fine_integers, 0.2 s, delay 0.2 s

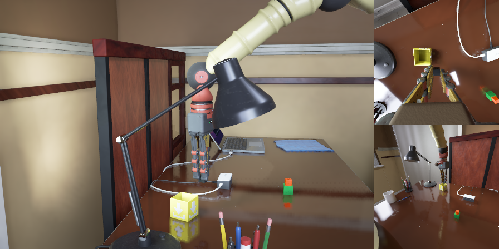R 478 625 878, -1 -2 -100, 45 -89 1, 20. Camera -304 1208 1187, 82 -55 -17, -56 -83 -1
47838,62466,87775,30402,7278,-161,1951

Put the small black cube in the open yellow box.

48606,68258,86186,30726,6462,-55,1472
